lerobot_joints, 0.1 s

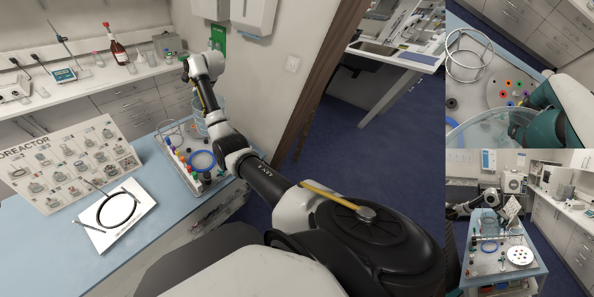R joints 59 -1 68 7 -100 -7, 642 -199 274, -17 1 -99, 97 20 -16, 0, tips 16 38 124, 21 51 126, 5 50 125, -12 45 120, -27 49 109. Torso joints 449. Base. Head -25 50. Camera 64 -35 688, 58 -27 -77, -42 -91 0
{"j1.pos": 58.5, "j2.pos": -0.9, "j3.pos": 68.2, "j4.pos": 6.8, "j5.pos": -99.7, "j6.pos": -7.2, "grip.pos": 0, "thumb_x.pos": 15.8, "thumb_y.pos": 38.4, "thumb_z.pos": 123.8, "index_x.pos": 20.8, "index_y.pos": 50.9, "index_z.pos": 125.8, "middle_x.pos": 5.1, "middle_y.pos": 49.8, "middle_z.pos": 124.9, "ring_x.pos": -11.8, "ring_y.pos": 44.8, "ring_z.pos": 119.9, "little_x.pos": -27.2, "little_y.pos": 49.0, "little_z.pos": 109.2, "t1.pos": 449.4, "forward.pos": 0.0, "left.pos": 0.0, "turn_left.pos": 0.0, "pan.pos": -25.0, "tilt.pos": 49.9}

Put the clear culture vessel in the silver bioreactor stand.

{"j1.pos": 58.9, "j2.pos": -0.8, "j3.pos": 67.7, "j4.pos": 6.8, "j5.pos": -100.0, "j6.pos": -7.2, "grip.pos": 0, "thumb_x.pos": 19.9, "thumb_y.pos": 71.0, "thumb_z.pos": 106.8, "index_x.pos": 19.0, "index_y.pos": 30.0, "index_z.pos": 115.5, "middle_x.pos": 5.0, "middle_y.pos": 41.8, "middle_z.pos": 120.4, "ring_x.pos": -11.5, "ring_y.pos": 43.3, "ring_z.pos": 119.1, "little_x.pos": -27.1, "little_y.pos": 49.0, "little_z.pos": 109.2, "t1.pos": 449.5, "forward.pos": -1.9, "left.pos": -9.2, "turn_left.pos": 4.4, "pan.pos": -24.9, "tilt.pos": 49.9}
